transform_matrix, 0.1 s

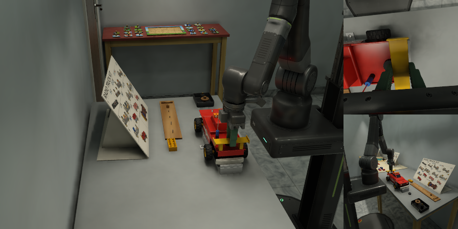R 336 152 123, 0 -1 -100, 0 100 -1, 31. Base. Camera 673 1165 776, -11 -88 -47, -99 13 0
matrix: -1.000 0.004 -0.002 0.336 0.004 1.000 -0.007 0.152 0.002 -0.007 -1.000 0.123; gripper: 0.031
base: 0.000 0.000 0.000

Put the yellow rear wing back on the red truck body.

matrix: -1.000 0.006 -0.001 0.335 0.006 1.000 -0.005 0.152 0.001 -0.005 -1.000 0.123; gripper: 0.048
